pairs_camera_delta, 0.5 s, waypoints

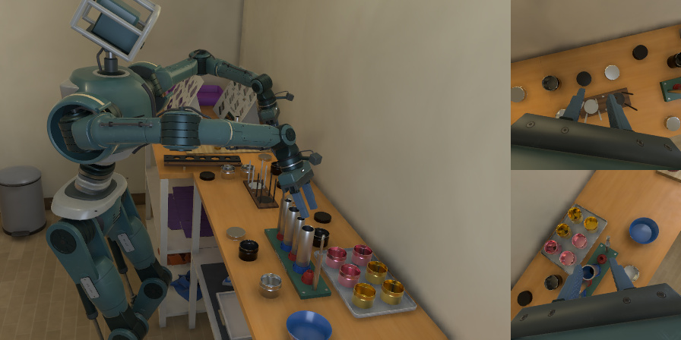R 143 105 1246, 36 92 16, -48 33 -82, 48. L 85 -126 1746, 30 88 37, -18 43 -88, 40. Base. Camera 830, 9 -91 -41

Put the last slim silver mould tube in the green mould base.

R: position x=-1 y=+0 z=+0 rotation rx=+0.0 ry=+0.0 rz=+0.1 | L: position x=-13 y=-86 z=+183 rotation rx=+1.1 ry=-13.9 rz=-11.0 | base forward=+0 left=+0 turn_left=+0.0
